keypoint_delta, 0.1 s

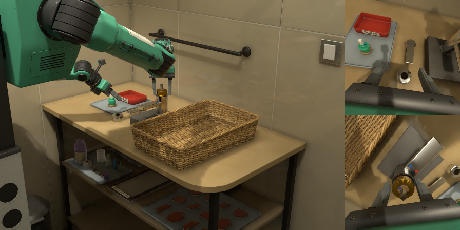R -47 623 1860, 0 100 -1, -100 0 -7, 57. L -273 655 1901, 53 71 47, 67 -1 -74, 76. Base. Camera 771, 0 37 93, 100 0 0

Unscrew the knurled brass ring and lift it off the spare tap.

R499500499494500467506501537 L500500500500499500500499500 B500500500
